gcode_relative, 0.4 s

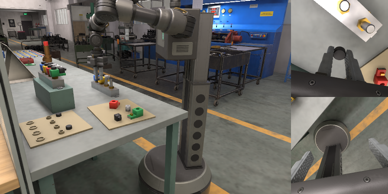R 334 -194 1163, 0 0 -100, 0 -100 0, 110. L 515 127 964, 0 0 -100, -83 55 0, 23. Base. Camera 394 1306 1253, -12 -94 -33, -99 13 0

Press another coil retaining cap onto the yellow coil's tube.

T2 G91 G1 X-2.8 Y-85.2 Z8.0 A-0.1 B-0.2 C-10.0 S0.1
